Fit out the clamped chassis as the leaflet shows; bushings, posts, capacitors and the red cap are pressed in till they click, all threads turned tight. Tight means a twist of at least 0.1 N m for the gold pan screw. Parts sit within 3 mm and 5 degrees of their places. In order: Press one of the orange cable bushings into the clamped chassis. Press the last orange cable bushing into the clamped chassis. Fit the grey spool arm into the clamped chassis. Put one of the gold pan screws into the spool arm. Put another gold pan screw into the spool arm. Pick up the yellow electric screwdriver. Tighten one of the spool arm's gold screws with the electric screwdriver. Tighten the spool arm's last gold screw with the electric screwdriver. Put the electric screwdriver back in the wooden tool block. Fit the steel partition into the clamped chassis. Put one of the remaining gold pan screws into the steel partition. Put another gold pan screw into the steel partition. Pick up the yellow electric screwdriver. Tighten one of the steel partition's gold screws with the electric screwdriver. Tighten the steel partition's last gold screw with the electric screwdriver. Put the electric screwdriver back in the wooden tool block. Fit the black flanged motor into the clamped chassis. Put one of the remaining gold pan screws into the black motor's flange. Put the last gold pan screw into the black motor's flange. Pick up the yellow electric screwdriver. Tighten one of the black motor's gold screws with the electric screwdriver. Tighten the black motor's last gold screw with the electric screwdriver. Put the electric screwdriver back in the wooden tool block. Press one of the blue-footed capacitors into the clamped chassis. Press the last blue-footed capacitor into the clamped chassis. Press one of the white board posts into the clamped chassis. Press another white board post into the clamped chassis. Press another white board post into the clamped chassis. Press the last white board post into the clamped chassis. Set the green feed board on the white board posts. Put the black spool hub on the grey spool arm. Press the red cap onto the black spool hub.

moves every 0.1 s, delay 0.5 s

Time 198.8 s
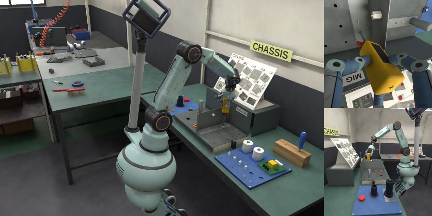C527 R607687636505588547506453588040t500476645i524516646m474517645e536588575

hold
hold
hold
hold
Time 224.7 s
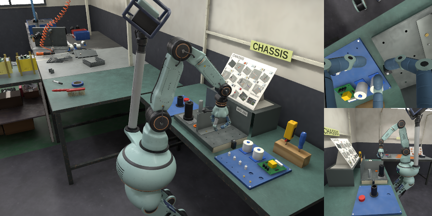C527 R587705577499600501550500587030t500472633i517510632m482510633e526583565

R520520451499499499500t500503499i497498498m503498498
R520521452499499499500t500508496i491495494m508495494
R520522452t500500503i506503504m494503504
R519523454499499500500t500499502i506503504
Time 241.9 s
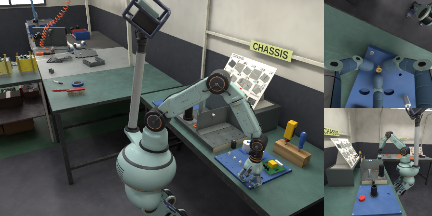C527 R617742510500600500464500593020t500482632i515509632m484509632e568613537

Rt500504500i496498500m504498500
Rt500504500i496498500m504498500
Rt500501500i498499500m504498500
Ri499499499m501499499
Rt500501498i496498497m503498497
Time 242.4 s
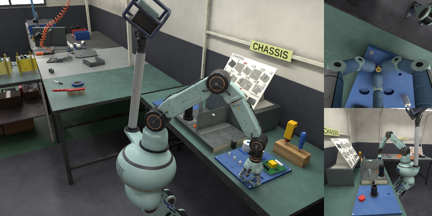C527 R617742510500600500464500593011t500487632i512507632m488507632e568613537

hold
hold
hold
R500497500
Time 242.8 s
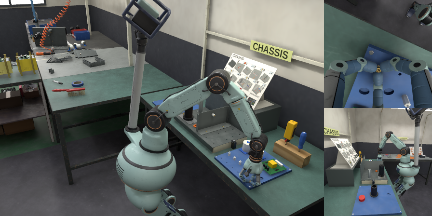C527 R617742510500600500464500593008t500489632i511506633m490506633e568613537

R500493500
R500489500
R499486502
R496481511
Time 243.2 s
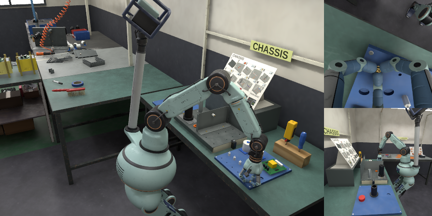C527 R617742510500600500464500593007t500489631i510506631m490505631e568613537

R493477522501500501500
R490473533502500501500
R488471539502500501500
R485470543502500501500
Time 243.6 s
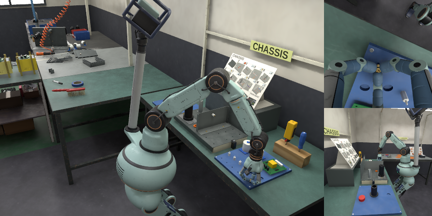C527 R616737511500600500464500593007t500489631i510506632m490505631e566610538

R484471544502500502500
R483473544502500502500
R482475544502500501500i497497498m502499499
R481476546502500501500
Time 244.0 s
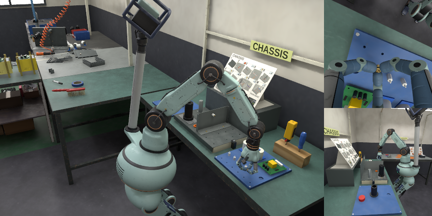C527 R612725526499600502464498593007t500489631i510506632m490505631e558601546

R480478546502500501500
R480480546502500502500
R480481546
R479482547502500501500
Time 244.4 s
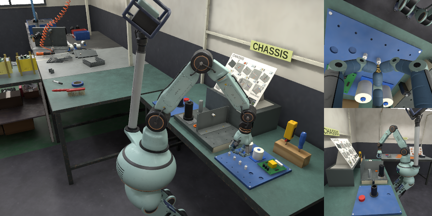C527 R605714543498600504464495593007t500489631i510506632m490505631e546591556

R478483547
R479485547502500501500
R479487548
R478488549502500501500
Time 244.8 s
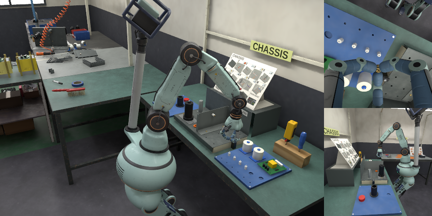C527 R595704566497600506464493593007t500489631i510505632m490505632e533585563

R478490548503500502500
R477492549
R478493550502500501500
R478495550502499501500
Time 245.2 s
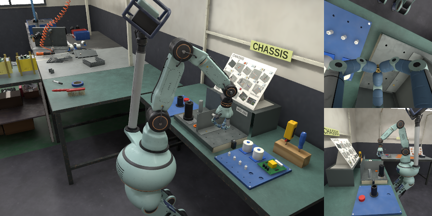C527 R585698587496600507464492593007t500489631i510505632m490505632e522582566

R477498550
R478502550502500501500
R479505550503501501500
R479510549
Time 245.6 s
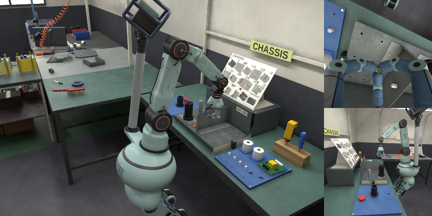C527 R575694608495599510465489593007t500489631i510505632m490505632e518581567

R480516549502500501500
R483525545503499501500
R487534539503500501500
R493543528502500501500
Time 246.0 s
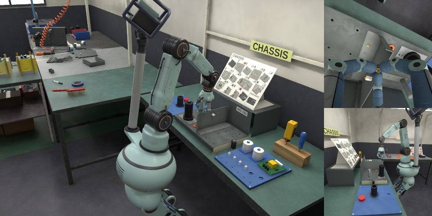C527 R567695627494599511465487593007t500489631i510505632m490505632e519582571

R498549518502500501500
R501545509i497499498
R502538503
R500528502
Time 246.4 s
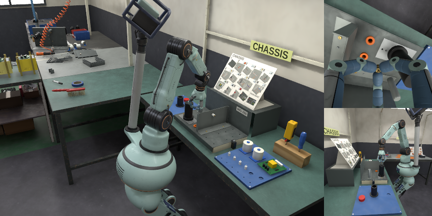C527 R558707647493599514464485592007t500489631i510505632m490505632e526586583

R499519502
R499509501
hold
R500500500
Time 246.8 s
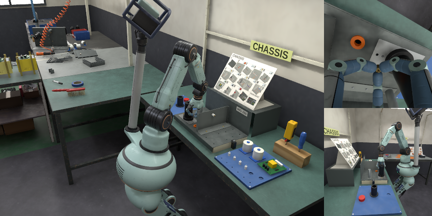C527 R558725651492599515465483592007t500489631i510506632m490505632e534595595

hold
hold
hold
R500501501
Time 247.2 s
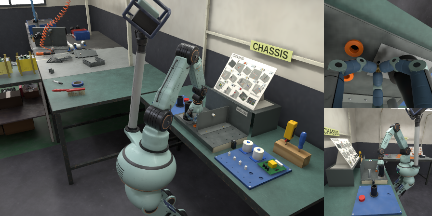C527 R558729652492599515465483592007t500489631i510506632m490505632e536597598

R500503501
R499504502
R499505502
R500504501
R500503500
R500501500
hold
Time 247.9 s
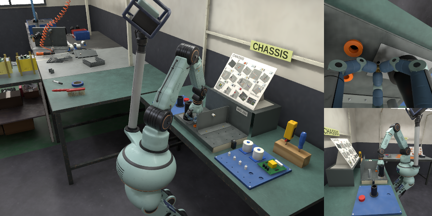C527 R558730652492599515465483592007t500489631i510506632m490505632e536598599

hold
R500501500
R500502500
R500503500
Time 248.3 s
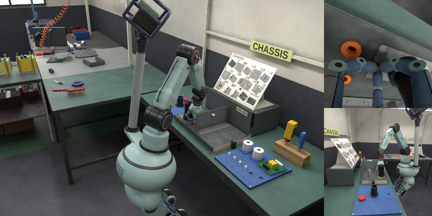C527 R558731652492599515465483592007t500489631i510506632m490505632e537598600

R500503500
R500503500
R499503501
R499502502
R499501502m504499498
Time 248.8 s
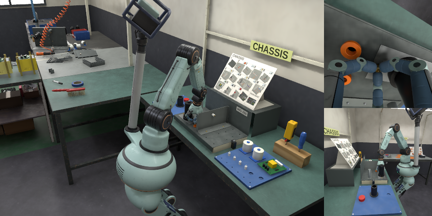C527 R558732652492599515465483592007t500489631i510506632m490505632e537599600

R499500502
R499500502
hold
Ri498500499m502500498
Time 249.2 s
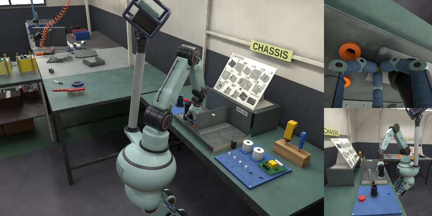C527 R558733653492599515465483592007t500489631i511506632m489505632e537600601

Rt500501500i499500500m501500500
Rt500499500i501501500m499501500
Rt500498500i502501500m498501500
hold
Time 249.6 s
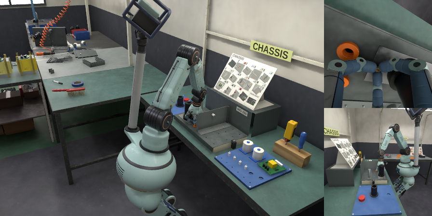C527 R557733653492598515465483592009t500487632i511505632m489505632e537600601

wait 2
R500497499
R501494498
R501492498
R501492498
R501495499t500500501i501501501m499501501
Rt500499501
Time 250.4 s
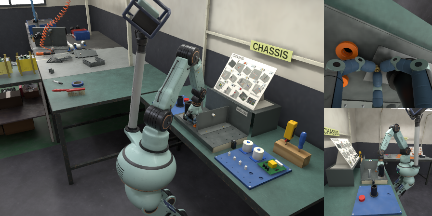C527 R557732653492599515465483592012t500486631i512506631m488506632e537599601

hold
hold
R500495499i500501500m500501500
R500490499
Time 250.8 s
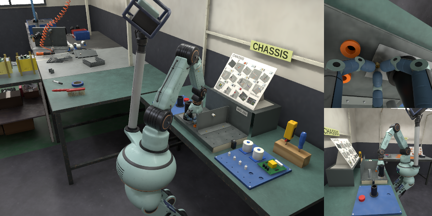C527 R558729652492598515465483592012t500486632i512506632m488506632e536598599

R501484498
R501478497
R501470498
R501463499
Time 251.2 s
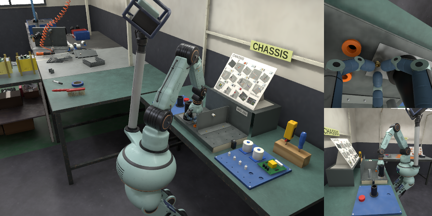C527 R558729652492599515465483592014t500485632i513507632m487507632e536597598

R500457501
R499455502
R499459501
R500464501
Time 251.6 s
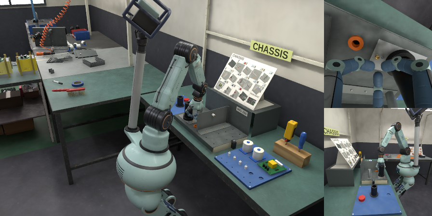C527 R558719651492598515465483592014t500485632i513507632m487507632e532592593

R500476501
R500486501
R500494501
hold
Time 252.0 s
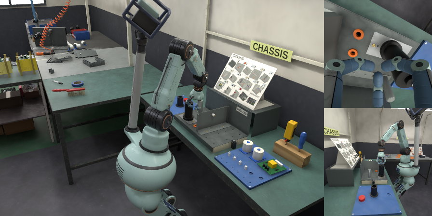C527 R558698652492599515465483592014t500485632i513507632m487508632e525586584

hold
R500500500
hold
Rt500497503i503501503m498501503
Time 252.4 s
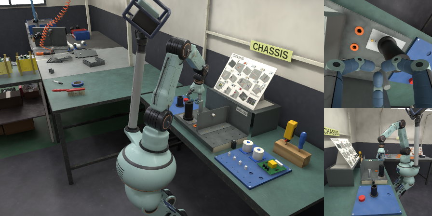C527 R558693652492599515465483592014t500485632i513507632m487508632e523585581

Rt500483512i515508512m485508512
Rt500461517i536521517m464521517
Rt500447512i546527512m454527512
Rt500451502i541524503m459524503
Rt500469497i527516497m472516497
Ri514508497
hold
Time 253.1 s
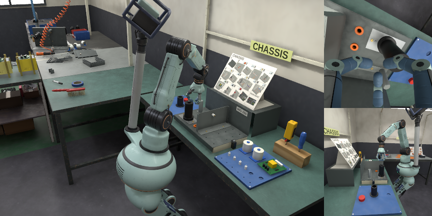C527 R558693652492599515465483592066t500459648i535520648m465520648e523585581

hold
R504496500t500513500i490494500m510494500
R508490501500501500500t500513500
R508478507501503501500t500511499i491495499m509495499
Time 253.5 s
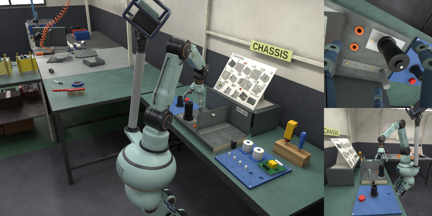C527 R558693652492599515465483592142t500418647i570540647m430541647e523585581

R506466514501504501500t500506499i492495499m508495499
R506457519501506500500t500505499i491495499m509495499
R509452520502509500500t500505500i490494500m510494500
R515453514502512500500t500506500i489494500m510494500
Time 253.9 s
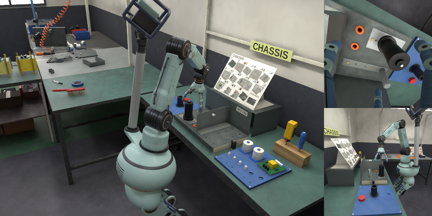C527 R560690652492598515466483592126t500430647i561535647m439535647e523585580

R522459505502513501500t500507500i489494500m511494500
R531470491503514501500t500508500i489494500m510494500
R538480480504515500500t500508500i489494500m510494500
R541490471503514500500t500508500i496497500m504498500
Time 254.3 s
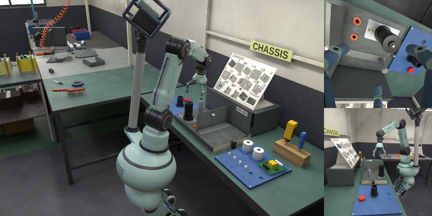C527 R563673659493598518474481595108t500436646i553530646m447530646e521584579

R541498466502513499500t500509500i496497500m504498500
R540503464502512499500t500509500m503498500
R539507463502511499500t500501500i497499500
R539509462502511499500t500504500i492496499m508495499
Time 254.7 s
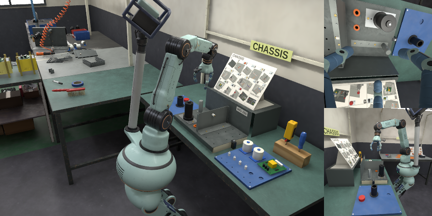C527 R578658655497597524498476597080t500446647i539522647m461523647e522584577

R539511461502511499500t500501500i499500500m501499500
R538512461502510499500t500506499i495497499m505497499
R537512462502509499500t500504500i503502500m498502500
R536513463501509499500
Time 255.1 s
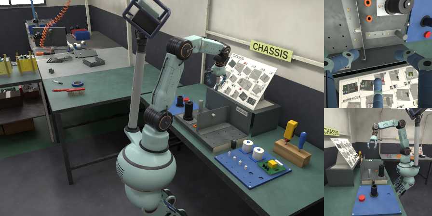C527 R596660639502596528514472595071t500453647i536521647m464521647e524583573

R537513462501510499500i503502501
R537513462502510498500
R537512462502510498500
R537512462502511498500
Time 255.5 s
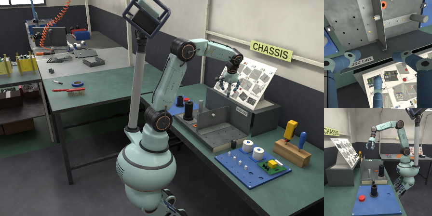C527 R612665622507595530528469591063t500458646i533519646m467519646e529585571

R538512463502511498500
R539511462502511498500
R539508463502512498500
R540505464502514497500
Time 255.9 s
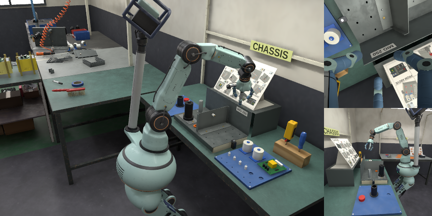C527 R629671606513594532541466585066t500459647i535521647m465521646e537588569

R541502466502515497500
R543496470503517496500
R544493473504519495500
R542497477503518494500
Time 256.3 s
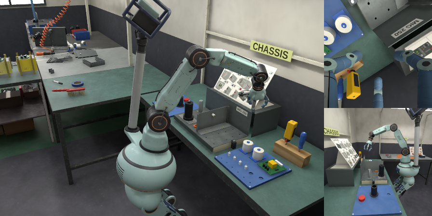C527 R646675589521592532554462575066t500459647i535521647m465521646e548593565

R538504480503515495500
R532513484502510496500
R524520488501505497500
R516519496
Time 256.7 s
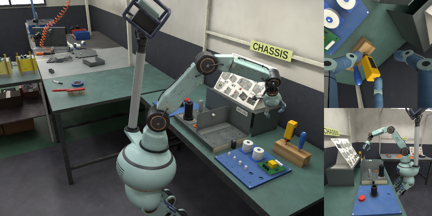C527 R665673576534589530569455557066t500459647i535521647m465521646e557600561

R508514502500501499500
R503507503
hold
hold
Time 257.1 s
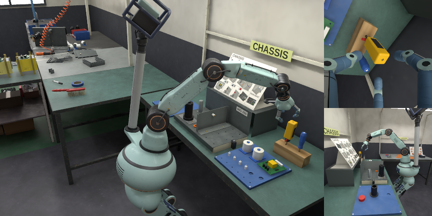C527 R677678570541587527573451547066t500459647i535521647m465521646e566608558

R503503500500497501500
R506506500500495501500
R510512500500493502500
R512515502501492502500
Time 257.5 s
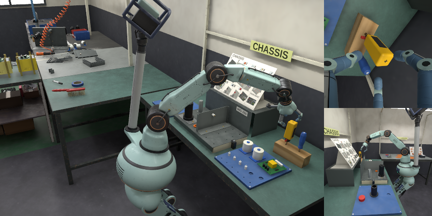C527 R679682570542587527573450546066t500459647i535521647m465521646e568610558

R513518504501494501500
R510519506
R508520508500499500500
R508519507
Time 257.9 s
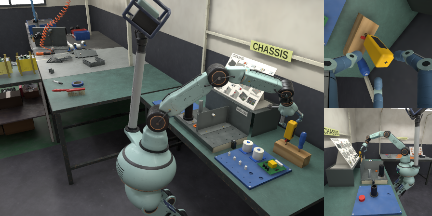C527 R682686571538588530570452552066t500459647i535521647m465521646e572615557

R507515505
R504510503
R501505502
hold
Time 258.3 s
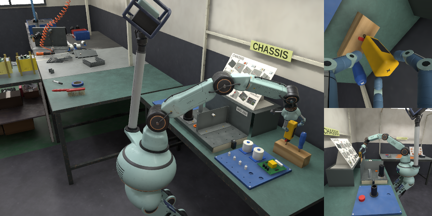C527 R686693573536588532569452555066t500459647i535521647m465521646e578624557

hold
Rt500505500i495497500m504497500
hold
Rt500505500
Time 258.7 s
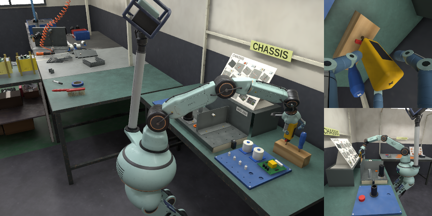C527 R688698575536588532569452555066t500459647i535521647m465521646e580628558

Rt500505500i495497500m504498501
Rt500505500i495497500
Rt500505500i495497500m504498500
Rt500505500i500500499m505497500
Rt500505500m505497499
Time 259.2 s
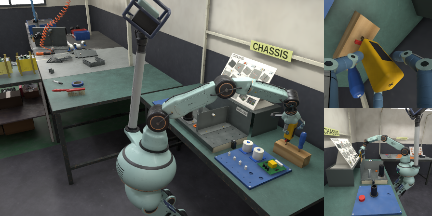C527 R688698575536588532569452555058t500463647i532518647m468518646e580628558

Rt500499500m502499500
Rt500516494i476486491m520488491
Rt500532484i458476474m537478475
Rt500542472i450471456m547473457
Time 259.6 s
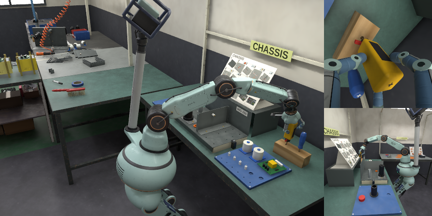C527 R688698575536588532569452555048t500469647i529517647m472516647e580627558

Rt500540473i452473457m547475458
Rt500538475i452473458
hold
Rt500537476m547476459
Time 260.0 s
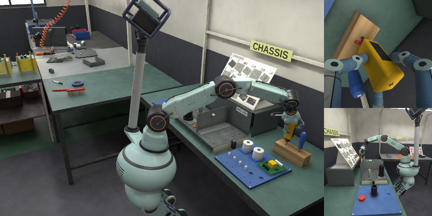C527 R688698575536588532569452555043t500472646i527515646m475514646e580628558

hold
R501495500
R501489500
R501479499
R501470499
R501466500
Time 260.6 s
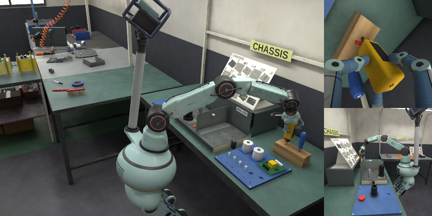C527 R688698575535588532569452555040t500475645i526515646m475513646e580628558

R501465500
R498468501i452473458m547477459
R493471504500498499500
R482474510500496499500
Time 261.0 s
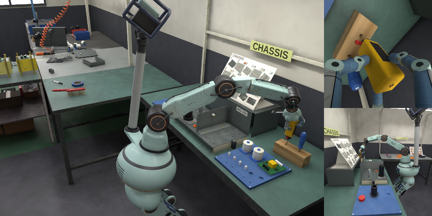C527 R688688575535588532569452555040t500475645i526515646m475513646e580627557

R469476518500494500500
R459478524500492500500
R455481527500492500500
R454483527500492500500
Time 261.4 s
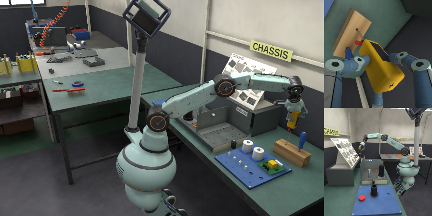C527 R687676575536588532568452555040t500475645i526515646m476513646e578624557

R454484527500491500500t500536477i451474458m548477458
R454484528500491500500
R454485528500492501500
R455486527500492501500
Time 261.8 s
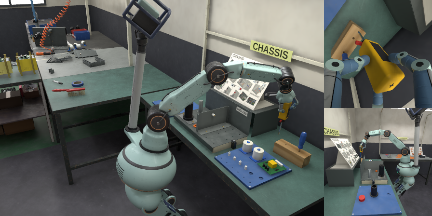C527 R672667585533587536562451562040t500475645i526515646m476513646e564606562

R455486528500492500500
R455486528500492500500
R454486527501492501500
R454487527501492501500
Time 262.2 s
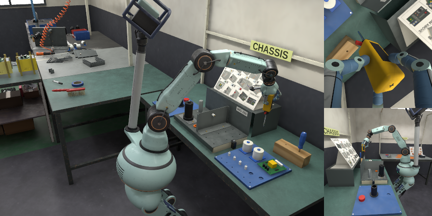C527 R652661597529587539553451569040t500475645i526515646m476513646e548593565

R454488527500492500500i451474457m548478458
R454489527500492500500
R454491527500492501500
R454492526500492501500
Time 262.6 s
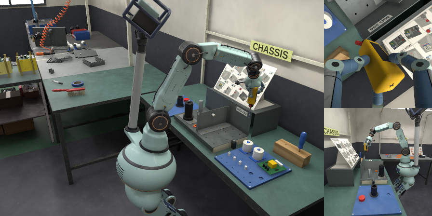C527 R631655609524587543545451575040t500475645i526515646m476513646e532585567

R454494526500491500500
R453497526501491500500
R453500526501491500500t500535478i450474456m548478457
R453505526500491501500
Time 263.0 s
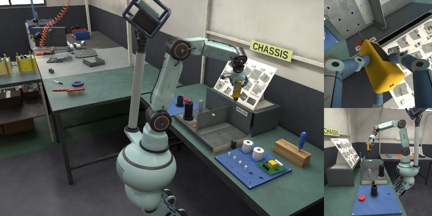C527 R611651621519587545535451580040t500475644i526515646m476514646e518581565

R454510525500491501500
R455516525501491500500
R458522523501491500500
R462530521500492500500
